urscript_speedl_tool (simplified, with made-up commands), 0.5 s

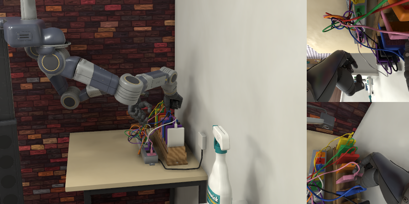R 67 563 1867, -11 99 1, 39 4 92, 0, tips 10 39 124, 23 54 126, 7 45 63, -10 43 56, -22 42 51. L -22 535 1751, 62 1 -78, 32 -92 24, 10, tips 17 -29 106, 17 -65 108, 6 -43 74, -10 -41 65, -22 -39 59. Base. Camera 739, 0 26 97, 100 1 0

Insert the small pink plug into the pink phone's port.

right: speedl(in_tool([0.000, 0.000, 0.000, 0.00, 0.00, 0.00]), a=5)
right: rq_move(242)
right: set_thumb([0.007, -0.012, 0.000])
right: set_index([-0.013, 0.012, 0.000])
right: set_middle([0.000, -0.003, 0.020])
right: set_ring([0.000, -0.004, 0.012])
right: set_little([0.000, -0.005, 0.009])
left: speedl(in_tool([0.000, 0.000, 0.000, 0.00, 0.00, 0.00]), a=5)
left: rq_move(229)
left: set_thumb([0.000, 0.000, 0.000])
left: set_index([0.000, 0.000, 0.000])
left: set_middle([0.000, 0.000, 0.000])
left: set_ring([0.000, 0.000, 0.000])
left: set_little([0.000, 0.000, 0.000])
set_base([0.000, 0.000, 0.000])
